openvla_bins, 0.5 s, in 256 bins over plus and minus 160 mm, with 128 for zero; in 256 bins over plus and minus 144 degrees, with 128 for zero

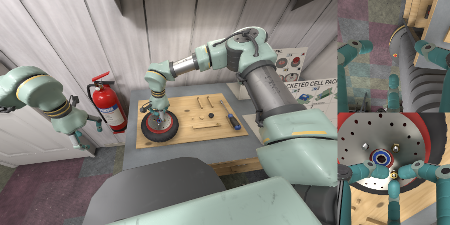R -44 17 619, 0 65 76, -26 -74 63, 16, tips 0 -16 133, 14 8 133, -13 8 132. L -315 93 460, 0 64 76, 70 -54 46, 70, tips 0 43 147, 37 -21 147, -37 -21 147. Base. Head -13 49. Camera 559, 0 -65 -76

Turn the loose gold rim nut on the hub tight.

128 128 128 128 127 127 25 128 129 128 126 127 128 129 127 128 128 128 128 128 128 128 125 128 128 128 128 128 128 128 128 128 128 128 128 128 128
